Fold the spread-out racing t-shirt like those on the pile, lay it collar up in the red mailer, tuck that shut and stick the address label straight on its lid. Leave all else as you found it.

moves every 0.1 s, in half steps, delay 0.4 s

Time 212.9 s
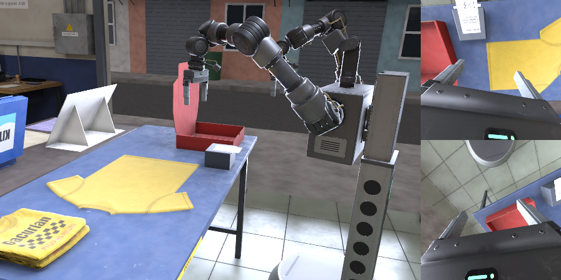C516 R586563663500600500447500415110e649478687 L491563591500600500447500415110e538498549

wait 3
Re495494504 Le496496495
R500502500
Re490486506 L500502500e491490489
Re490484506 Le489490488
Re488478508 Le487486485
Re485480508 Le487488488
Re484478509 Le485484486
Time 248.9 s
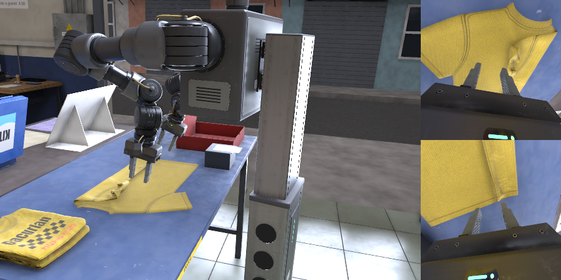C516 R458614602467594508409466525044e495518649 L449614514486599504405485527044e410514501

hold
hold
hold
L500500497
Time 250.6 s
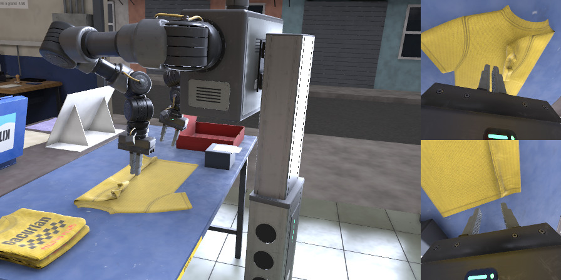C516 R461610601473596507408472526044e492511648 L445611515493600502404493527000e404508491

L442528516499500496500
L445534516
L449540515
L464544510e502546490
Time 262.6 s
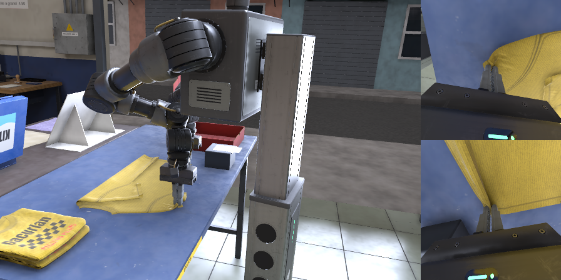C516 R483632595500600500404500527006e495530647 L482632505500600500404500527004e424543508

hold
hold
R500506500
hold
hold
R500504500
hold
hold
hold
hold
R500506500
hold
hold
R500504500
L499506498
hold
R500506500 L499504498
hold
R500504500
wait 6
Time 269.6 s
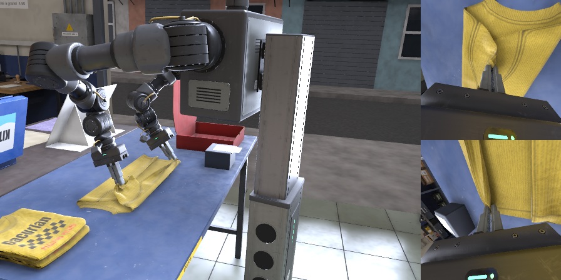C516 R468628599558580484423560522005e471529624 L432624519534594491410535526003e400522476

R498504501500500497495 L494512502
L497506503499500498500
hold
hold
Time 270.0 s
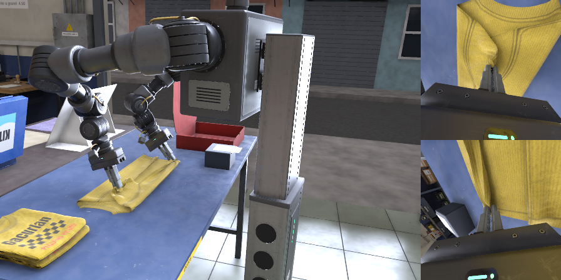C516 R467629600560578483425562521005e469530620 L430627519535593490410537525003e401524478

L502500499
hold
hold
hold
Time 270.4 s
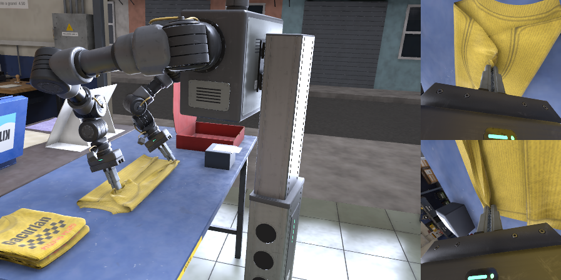C516 R467629600561578483425563521004e468531618 L429628520536593489411537525003e401525479

R500496500498500501510 L500498500503500503511e497492497
R500494500500500506518 L500498500504500507519e496488495
R501492502502498511500 L498496501505500514500
R500492503506500519500 L498498501506500519500
R494496502507500526500 L496500501508500525500
R489500502509500532500 L491502502508500527500
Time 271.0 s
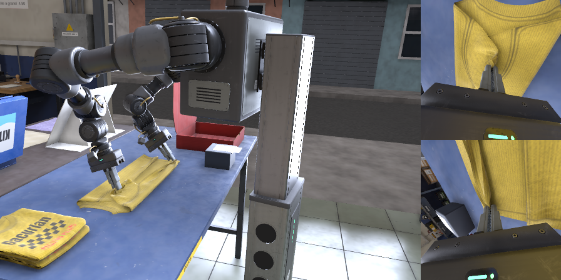C516 R467629600560578483425563521004e468531619 L429628520535593490411537525008e401525478

R486504502511500533500 L486504505508500530500
R483506505511500533500 L478504506507500529500
R478506506508500533500 L471504507508500527500
R477506507508500533500 L467502511508500527500
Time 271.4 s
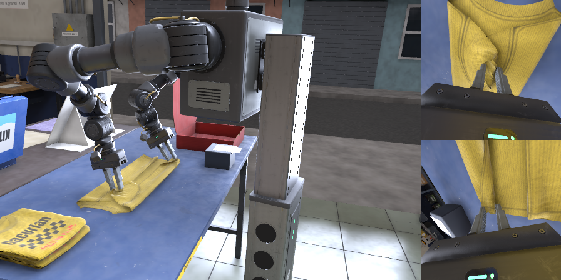C516 R467628600553584485419555522022e473527628 L428628520526596493407527526022e400523477

R475504508509500535500 L465500509508500527500
R474502507509500535500 L465498509507500526500
R474500507511500533500 L464496510507500523500
R476498506509500532500 L465496512506500519500e503492513
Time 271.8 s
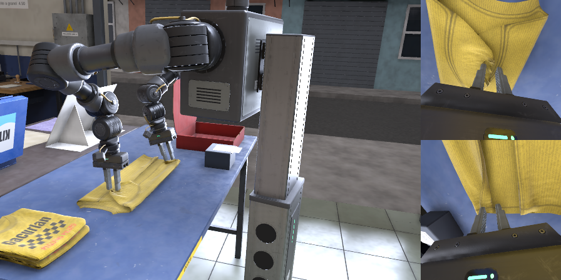C516 R463629601529595492408530525022e479524636 L424629521503600499404503527022e401522478

R477494507508500527500 L465494509505500514500
R478486506506500522500 L470490508502500511500
R483474505 L476480506500500503500
R487462503501500504508 L480468507499500496508
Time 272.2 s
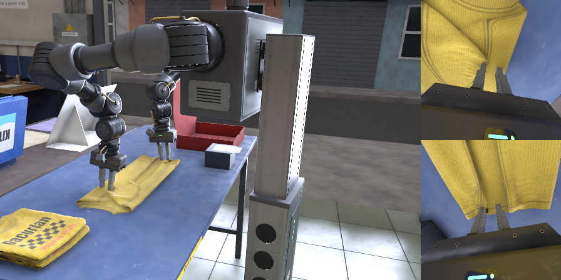C516 R458630602506600498404506526022e485524641 L417628523486599504405485527022e401522479

R491452502e497462505 L485454510498500489500
R498446501500500500518e499454508 L492446515495500483518
R504442499 L499442520494500481500
R509444498 L504446520494500481500
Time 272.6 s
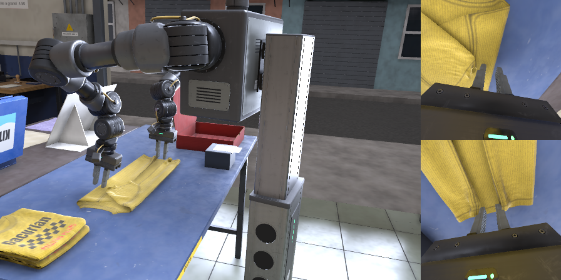C516 R453627604491600503404490526022e488522644 L411626525478597506406477527022e401519480

R507462499 L506466513
L502486506499500496500
hold
hold
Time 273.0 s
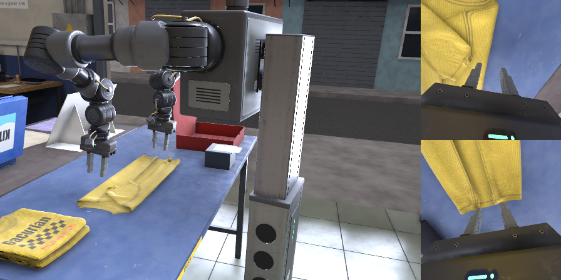C516 R452616604490599503404490526040e488514645 L409616528488599504404488527040e400511479

hold
hold
R502500499498506501500 L500500503500504500500
R503502497497512503500 L499502508500510500500
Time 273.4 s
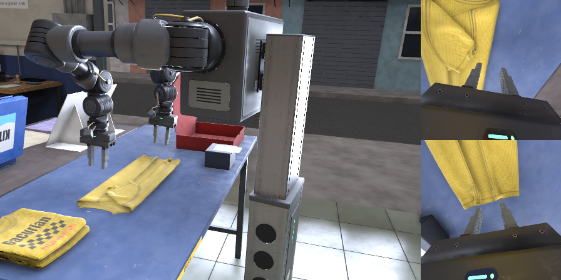C516 R454611604490599503404490527040e488511646 L410611529493600502404493527040e400508480

R505504496497516505500 L499502511498514501500
R506504495497518505500 L501502513497514500500
R508504493495520504500 L500502516497516500500
R508504493494522505500 L499502517498518501500
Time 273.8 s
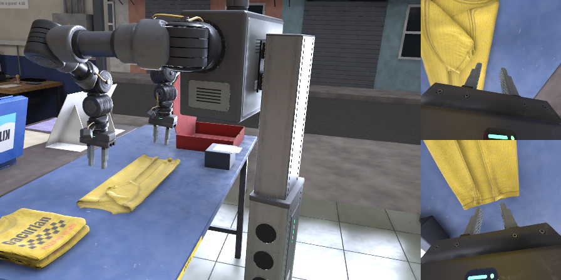C516 R453612604490599502405490529040e488511646 L409612530494600502405493529040e400508480

R508504493495524507500 L497502518498520501500e508492525
R508504493494528508500 L499502520498522501500
R508504493492528507500 L499502523498524501500
R510506494492530507500 L499504523498526501500
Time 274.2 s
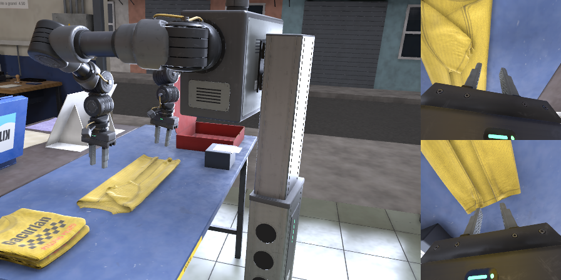C516 R455612602487599501410488541040e490513647 L409612533494600501408494539040e401508483

R509506492494532508500 L499504523497526500500
R509506492494532508500 L499504523497526500500
R509504492492532509500 L498502525497526503500
R510504494492534509500 L498502525497528503500
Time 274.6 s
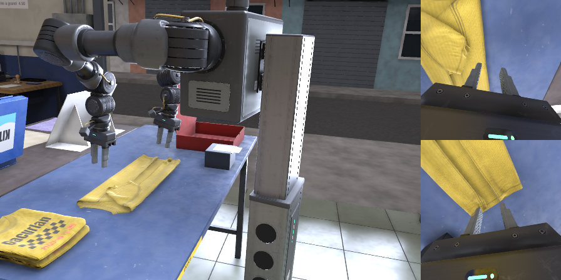C516 R456613601482598499420486558040e494515649 L409613537493600501416493553040e402507487

R510506494492534509500 L500502527497528500500
R510506494492534509500 L498504525497528500500
R509506492492534509500e506508500 L498504525498528501500
R511506491494534508500e501510502 L498504525497528503500
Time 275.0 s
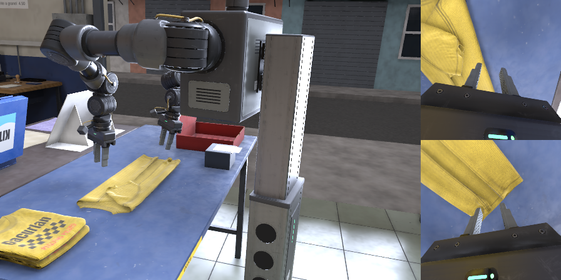C516 R458614600476597499437485576040e497518650 L408613542492600500427494568040e405507493

R511506491494534508500 L498504525497528503500
R510506494491534508500 L498504525497528500500
R509506495491534508500 L498504525498528501500
R509504495492534509500 L498504525498526501500e512512516
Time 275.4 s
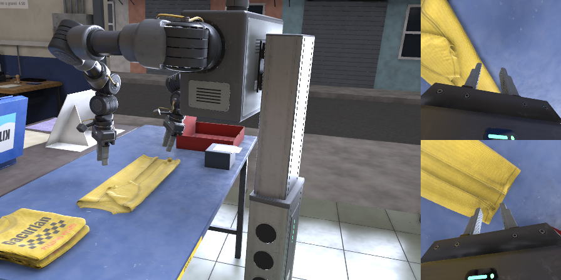C516 R460616598470595501458486590040e499521651 L408614547492600500442495582040e407507498

R509504492494532508500 L499504523498526501500e510514518
R510504494494530508500 L497502521497524500500e514506519
R508504493494528508500 L497502521498524501500e512510519
R509506495495528507500 L499504520497522503500e511520512
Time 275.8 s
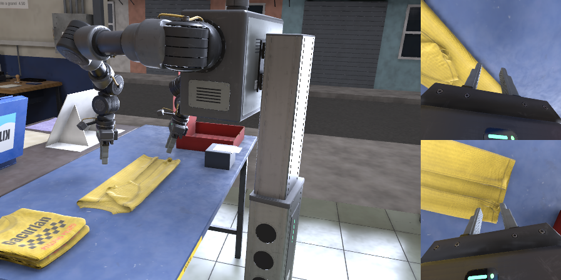C516 R462617597465594503481490598040e500525651 L408615552491600500460497592040e411507504

R509506495495526507500 L502502520498522501500e508518512
R507504496494522505500 L499502517498520501500e509512511
R507504496494520505500 L498502515498518501500e511508512
R506502498497520505500 L499502514498516501500e509512513
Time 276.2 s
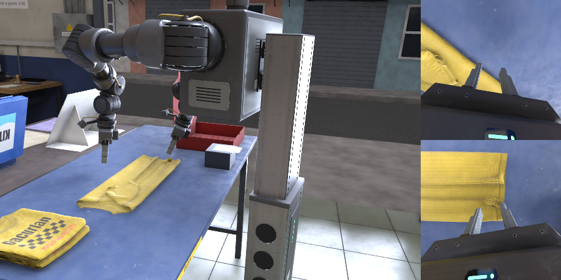C516 R464618596461592506500493600040e500528650 L407616556491600500474498597040e413509507

R507502496498518504500 L501502513498514501500
R505502496497514503500 L499502511500510500500
L498500507500506500500
hold
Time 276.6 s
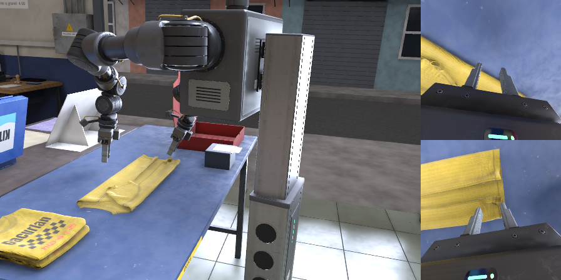C516 R465619595459591509517498598040e498530648 L407616560490599500488499599040e415512510

hold
hold
hold
R499500498
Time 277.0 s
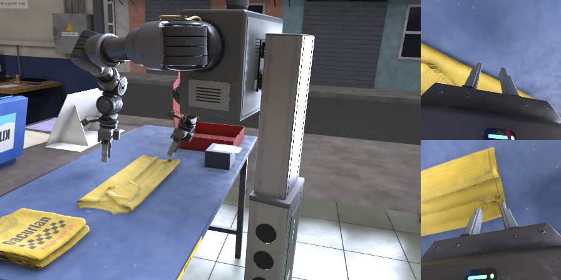C516 R466619595458590512527500596040e495531646 L407617562490599500496500600040e417513511

R497500497 B500500498
R497500497 L503500503500502500500 B500500495
R495498497 L505500509 B500500492
R495498497500498500500 L508500512500502500500 B500500489
R492500494500496500500 L508500512500502500500 B500500487
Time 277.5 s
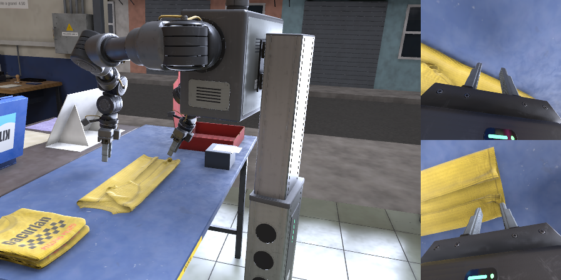C516 R466619595458590512527500596040e495531646 L407617562489599500496500600040e417513512

R489500491500496500500 L506500510500504500500 B500500485
R484500488500494500500 L504500507 B500500483
R480500486500494500500 L504500507 B500500481
R477500483500494500500 L504500507 B500500480
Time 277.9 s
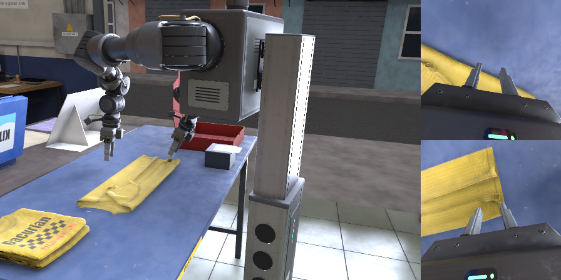C516 R467619595458590513529500596040e496531646 L409617566490599500499500600040e418514515

R474498480500492500500 L504500507500502500500 B500500479
R472498480500492500500 L504500505 B500500478
R472500480500490500500e479498489 L503498503 B500500478
R470500478500490500500e479498489 L503498503 B500500477
